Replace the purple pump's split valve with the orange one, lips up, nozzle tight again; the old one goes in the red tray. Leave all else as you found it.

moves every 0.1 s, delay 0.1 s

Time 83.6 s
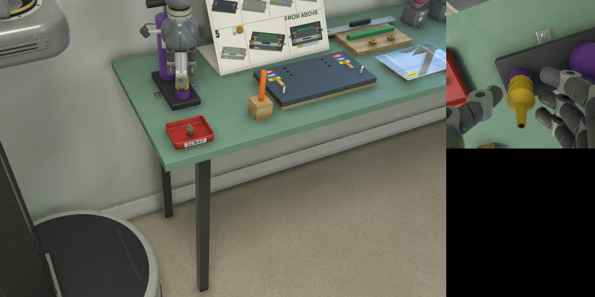C542 R476673523500600500482500598046t500465676i530533678m500534678r470532678e461509500

R501500500500447500500
R501500500500447500500
R500500500500447500500
R500500501500447500500
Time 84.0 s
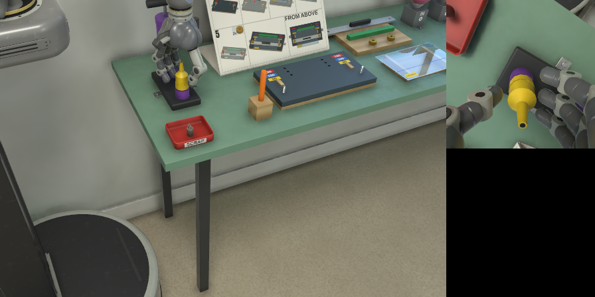C542 R477673523500600500415500553046t500465676i530533678m500533678r470533678e465510493

R500500501500447500500
R500500501500448500500
R500500500500449500500
R500500500500449500500
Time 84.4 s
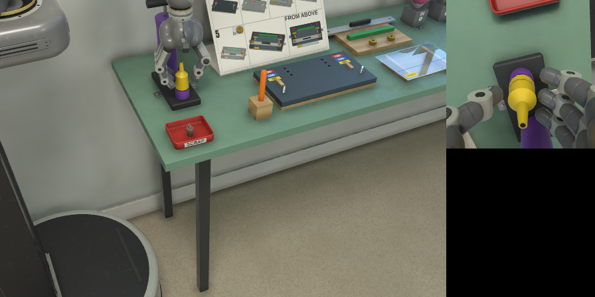C542 R477673523500600500401500485046t500465676i530533678m500533678r470533678e470513486

R499500501501450500500
R499500501501450500500e512511477
R499500500500451500500e515514473
R500500500500462500500t500507500i500493500m500493500r500493500
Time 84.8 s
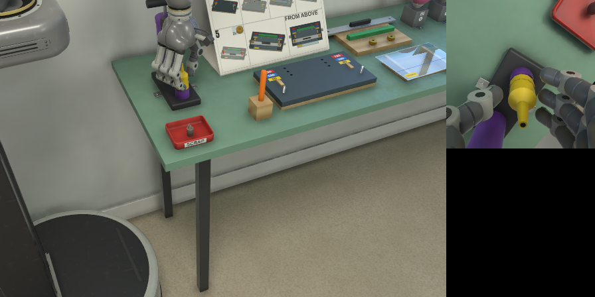C542 R476673524500600500449500414046t500465676i530533678m500533678r470533678e473516478

R501500501500482500500t500511500i500489500m500488500r500489500
R500500502500497500500t500511500i500489500m500488500r500489500
R500500501500503500500t500502499i500501500m500499499r500501500
R500500501501504500500t500507497i500500499m500495498r500500499
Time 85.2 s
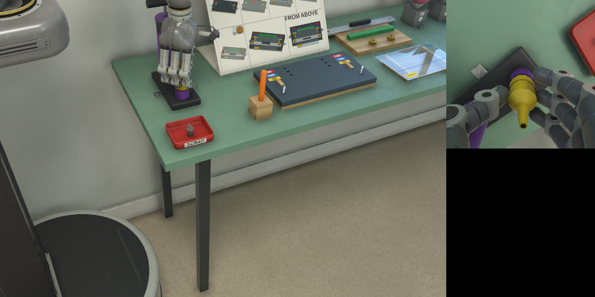C542 R477673524500600500471500404031t500473676i530523678m500528679r470523678e476518474

R500501501501503500500t500515493i500496497m500491496r500496497
R500500500500512500500t500517493i500493497m500488496r500492497e496496507
R500500500500532500500t500518494i500491498m500484496r500491498e487488524
R500500499500546500500t500514495i500495499m500485496r500495499
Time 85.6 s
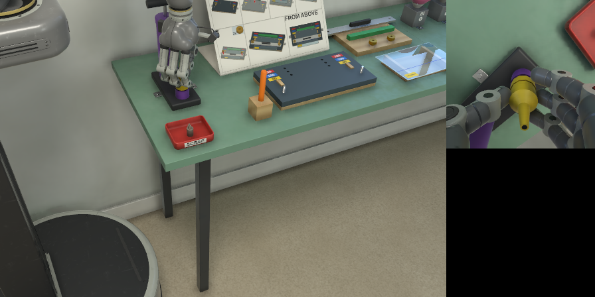C542 R477673524500600500462500407029t500476674i530521675m500529678r470520675e475517476

R500499499500551500500t500516495i500496500m500484496r500496500
R500499498500552500500m500483496
R500500498500553500500t500516494i500497500m500481495r500497500
R499500498500554500500
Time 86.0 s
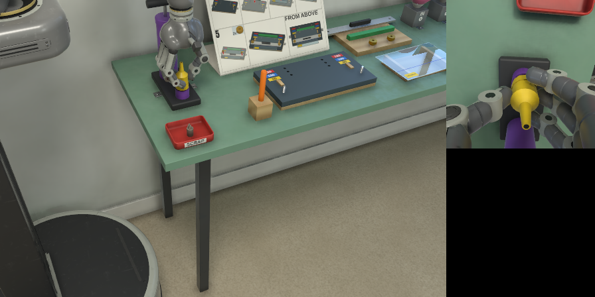C542 R478673524500600500406500467028t500478674i530515675m500530678r470514675e471514484

R498500498500553500500t500515495e489493519
R498500499500553500500t500513495m500481495
R498500499500554500500t500512496i500501501m500482496r500501501
R498500499500554500500t500511496i500502501m500483496r500502501
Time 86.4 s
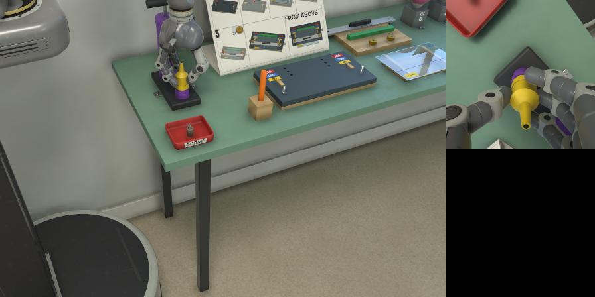C542 R477673523500600500411500546028t500478674i530513675m500529678r470513675e467511491

R498500500500554500500t500510497m500484496r500502501
R498500501500554500500t500509497i500502501r500502501
R498500501500553500500m500485496
R498501501500553500500t500508497i500502500r500502500
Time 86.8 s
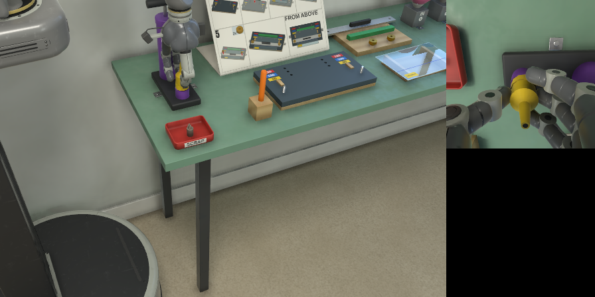C542 R477673522500600500474500597028t500477675i530515676m500529679r470515676e462509498

R498501501500554500500i500502500m500487496r500502500
R499500502500546500500t500505498i500501500m500491498r500501500
R500500502500525500500t500501499i500499500m500498499r500499500
R500501502500506500500t500499500i500500501m500501500r500499500
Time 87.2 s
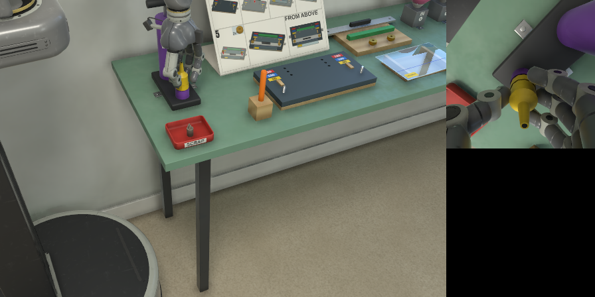C542 R476673522500600500540500592029t500476675i530517676m500528679r470516676e458508504

Rt500499500i500502500m500503500r500502500
R500500501t500498500i500504500m500504500r500504500
Rt500495500i500508500m500506500r500508501
Rt500490500i500513501m500506499r500513501
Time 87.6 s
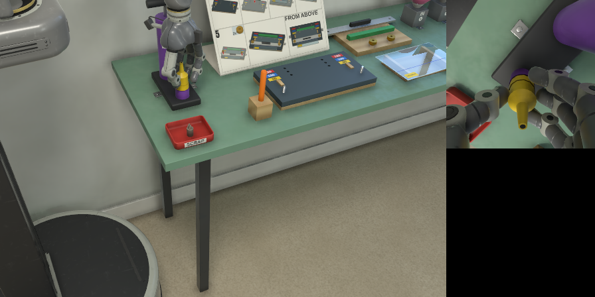C542 R476673523500600500545500589035t500473675i530519676m500532679r470518676e458508505

Rt500490501i500512502m500502500r500512502
Rt500494500m500499499r500509501
R500500500500493500500i500504501m500498500r500505501
R501500500500472500500i500502500
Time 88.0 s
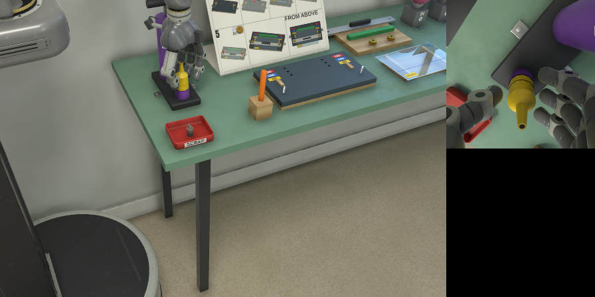C542 R476673523500600500544500590047t500464676i530531678m500534678r470531678e458508505

R501500500500454500500t500501500m500499500
R501500500500447500500
R501500500500446500500
R501500500500446500500
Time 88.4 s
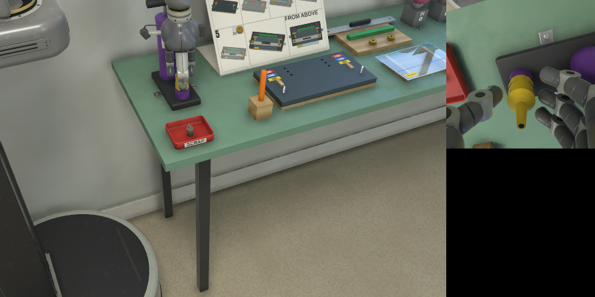C542 R477673523500600500476500597045t500465675i530533678m500534678r470532678e461509501

R501500500500447500500
R500500500500447500500
R500500500500447500500
R500500501500446500500
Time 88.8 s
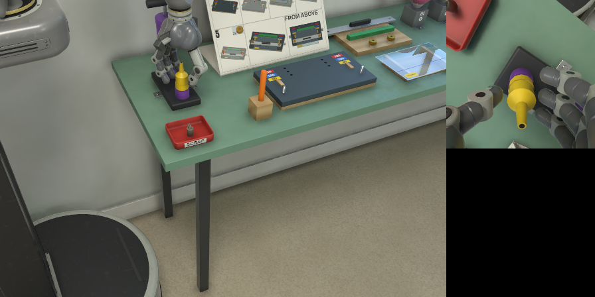C542 R477673523500600500412500548045t500465675i530533678m500534678r470532678e465510493

R501500501500447500500
R500500500500448500500
R500500500500449500500
R499500501500449500500
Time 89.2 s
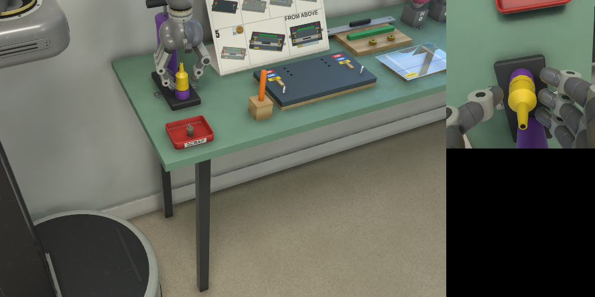C542 R477673523500600500405500468045t500465675i530533678m500534678r470532678e470513486

R499500501500449500500e511509480
R499500500500451500500e517516468
R500500500500453500500i500499500m500498500r500498500e516517469
R501500501501468500500t500509500i500490500m500490500r500490500
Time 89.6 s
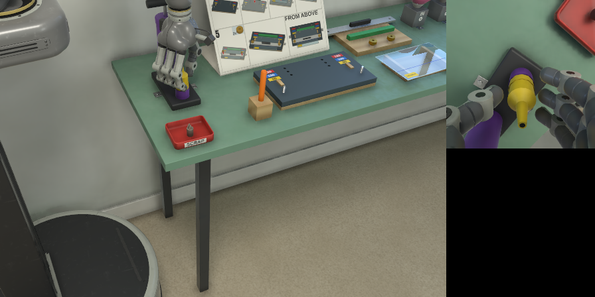C542 R476673524500600500446500416045t500465675i530533678m500534678r470532678e475517476

R501500503t500511500i500488500m500488500r500488500
R500500502500501500500t500511500i500488500m500488500r500488500
R500500501500503500500t500510500i500495500m500500499r500495500
R500500502500503500500t500499500i500495500r500495500
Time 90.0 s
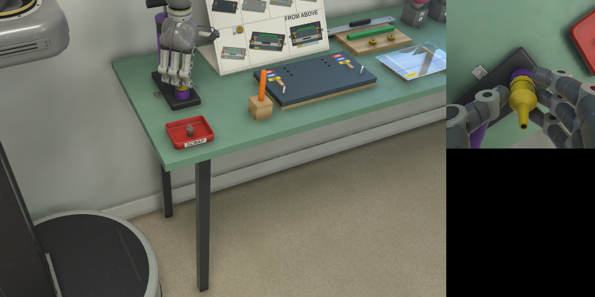C542 R477673524500600500471500404031t500474676i530521678m500528680r470520678e477520472

R500501502500504500500t500504498i500498499m500492497r500498499
Rt500511496i500494498m500485497r500494498
R499500500500503500500t500520492i500491496m500481496r500491496
R500500500500518500500t500521492r500491497
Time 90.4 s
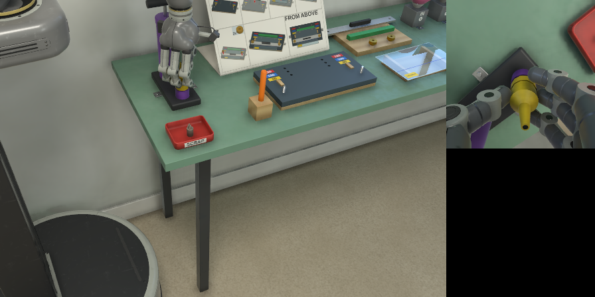C542 R477673524500600500467500406030t500476675i530518677m500530679r470517677e477520473

R501500500500537500500i500494498m500481495r500493498
R500500498500547500500m500479494e489488520
R500500498501550500500i500497500m500478494e481481535
R500500499500552500500t500519492
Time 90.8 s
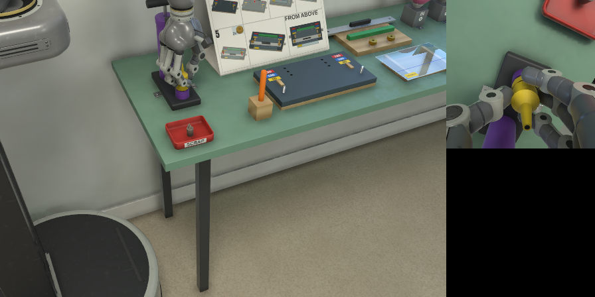C542 R478673524500600500422500438028t500479675i530509674m500531679r470508674e475517477

R499500498500552500500i500499500
R499500498501552499500
R499500499500553499500
R498500499500554500500t500517493
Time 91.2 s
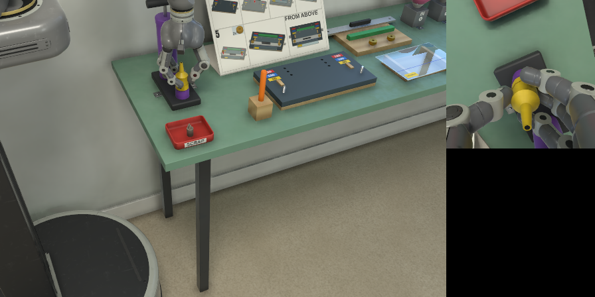C542 R478673523500600500401500513028t500479675i530508674m500531679r470507674e470513486

R498500499500554500500
R498500500500554500500
R498500501499554499500
R498500501499549499500
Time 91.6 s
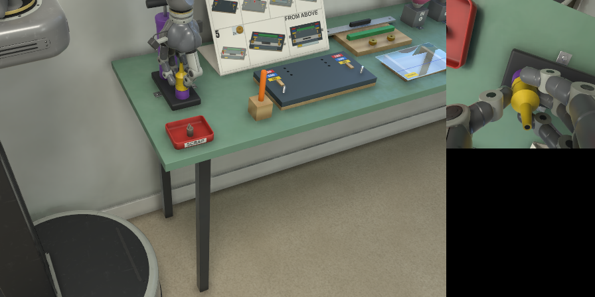C542 R477673522499600501434499575028t500479675i530508674m500531679r470507674e466511492

R499500501500539500500i500501500
R500500501500531500500
R500500501500528499500
R499500502500528499500
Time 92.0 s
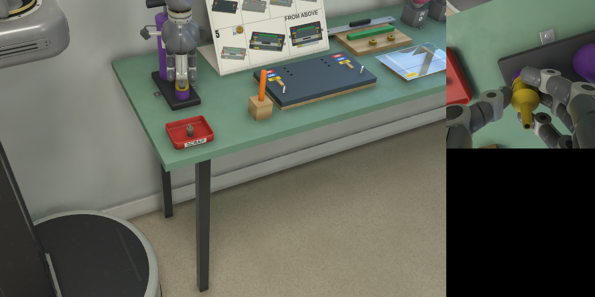C542 R477673522500600500496500600027t500479675i530508674m500530679r470507674e462509498

R498500502500528500500
R498500502500528500500
R499500502499528500500t500516494
R499500502499523500500
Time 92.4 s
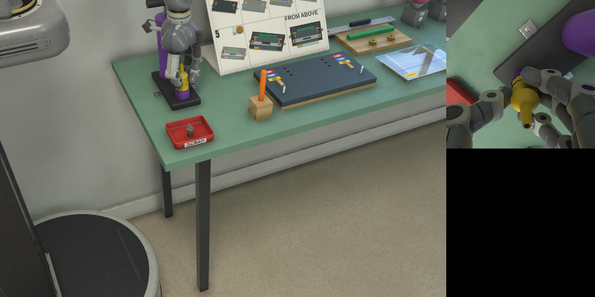C542 R476673522500600500538500593026t500479675i530509674m500529679r470507674e460509502

R499500502500513500500
hold
hold
R500500502500500500500t500509497m500488497
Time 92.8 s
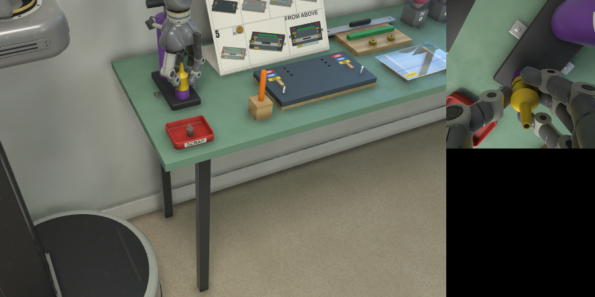C542 R476673522500600500552500586027t500479675i530509674m500529679r470507674e459509504

R501500503500499500500t500502500m500498500
R501500503500498500500t500499500i500501500m500501500r500501500
R500500503500498500500t500498500i500503500m500503500r500503500
R500500502t500497499i500504500m500504499r500505500
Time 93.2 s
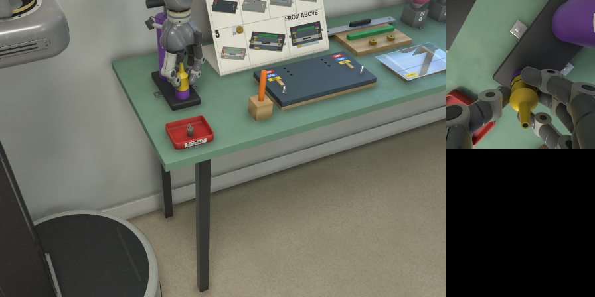C542 R476673522500600500550500587030t500477676i530509674m500530679r470508674e459509503

Rt500495499i500511501m500506499r500511501
Rt500487500i500519503m500508500r500520503
Rt500486500i500518503m500504500r500519503
Rt500492500i500513502m500499499r500514502
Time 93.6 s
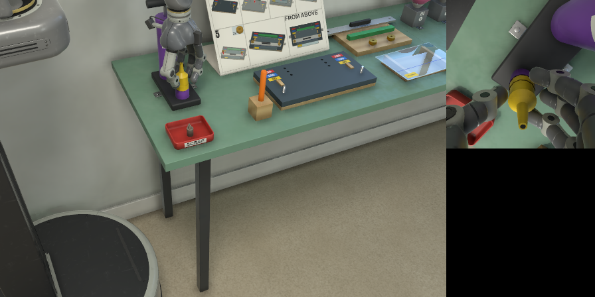C542 R476673523500600500549500587045t500469675i530523676m500537679r470522676e459509504

Rt500498500i500507501m500496499r500508501
R500495500i500504501r500504501
R500488500
R500475500
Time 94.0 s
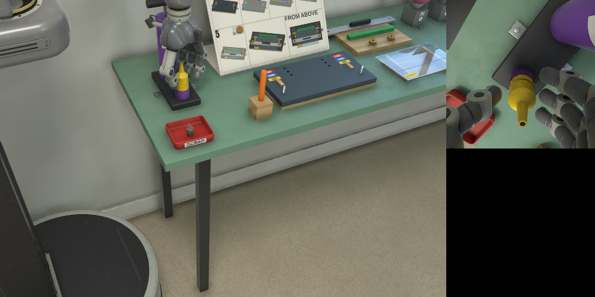C542 R476673523500600500549500587048t500463675i530532678m500534678r470532678e459508503

R500461499t500499500i500502500m500501500r500502500
R499451494t500490500i500511500m500510500r500510500
R496446486t500488500i500512500m500512500r500512500
R493451475
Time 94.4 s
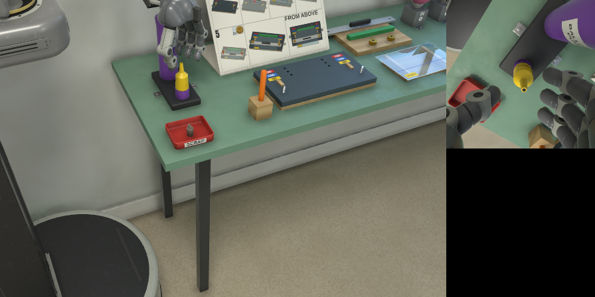C542 R476654521501600500549499587055t500460675i530538678m500539678r470538678e450496493

R491463464
R491477464
R493488473
R496495484
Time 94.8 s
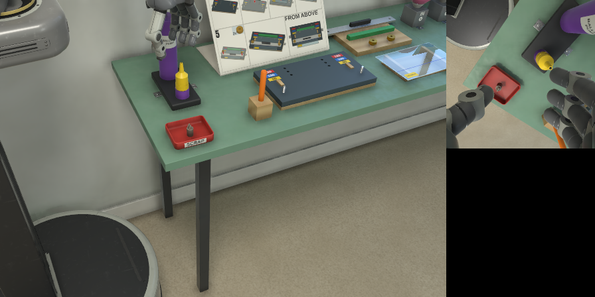C542 R472639507501600501549499587070t500453675i530545678m500546678r470545678e435484478

hold
R500500499
hold
hold
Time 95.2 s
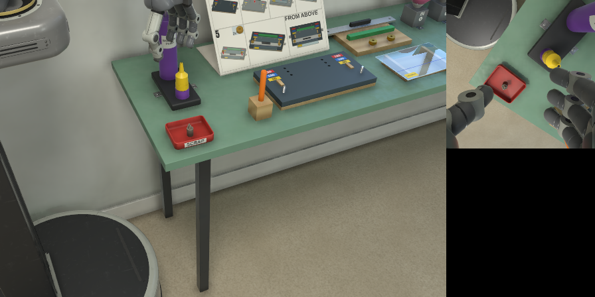C542 R471638505500600500549500587070t500452675i530545678m500546678r470545678e433483475

hold
hold
hold
hold
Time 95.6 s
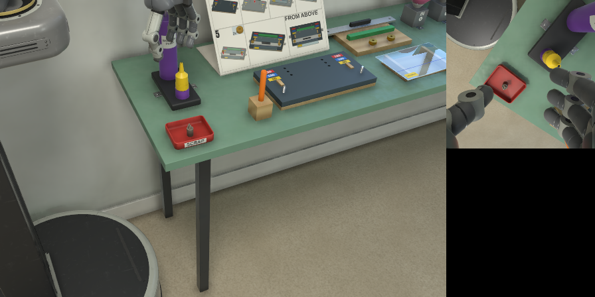C542 R471638505500600500549500587070t500452675i530545678m500546678r470545678e433483476

hold
hold
hold
hold
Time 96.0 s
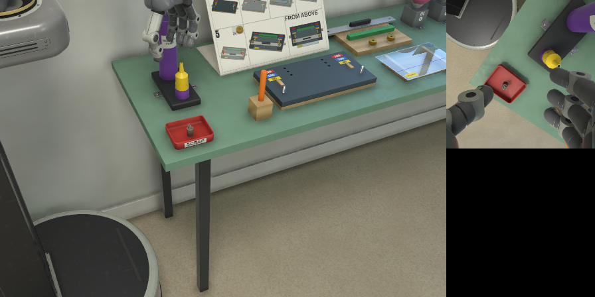C542 R471638505500600500549500587070t500452675i530545678m500546678r470545678e433483476

done
